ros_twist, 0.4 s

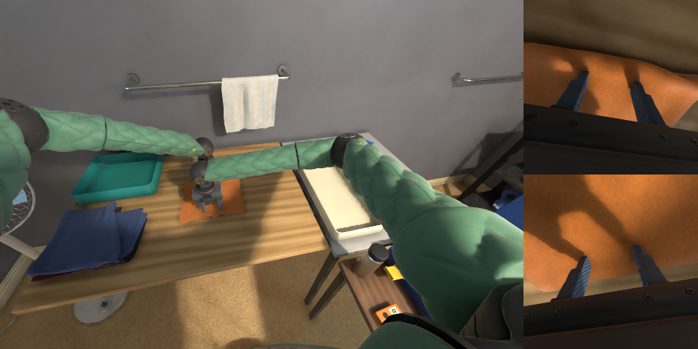R 695 87 802, 0 1 -100, 0 -100 -1, 60. L 851 83 802, 0 0 -100, 0 -100 0, 60. Base. Camera 148 -16 1493, 71 -15 -69, -21 -98 0

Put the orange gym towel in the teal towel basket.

right_twist: {linear: {x: 0.000, y: 0.000, z: -0.010}, angular: {x: 0.00, y: 0.00, z: 0.00}}
right_gripper: {position: 0.060}
left_twist: {linear: {x: 0.000, y: 0.000, z: -0.010}, angular: {x: 0.00, y: 0.00, z: 0.00}}
left_gripper: {position: 0.060}
cmd_vel: {linear: {x: 0.000, y: 0.000}, angular: {z: 0.000}}
